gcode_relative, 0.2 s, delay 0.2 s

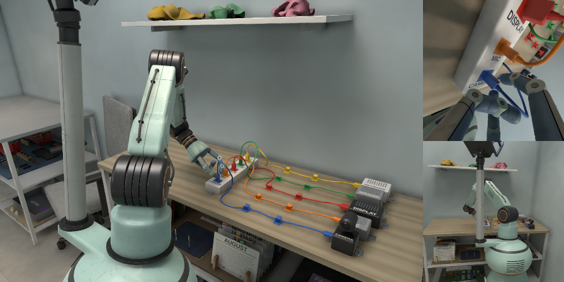R 399 109 63, 0 -77 -64, 0 -64 77, 31, tips 0 29 102, 18 11 147, -18 11 147. Base. Camera -431 -518 622, 73 57 -37, 60 -80 -3

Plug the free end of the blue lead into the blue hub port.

G91 G1 X1.2 Y18.1 Z25.3
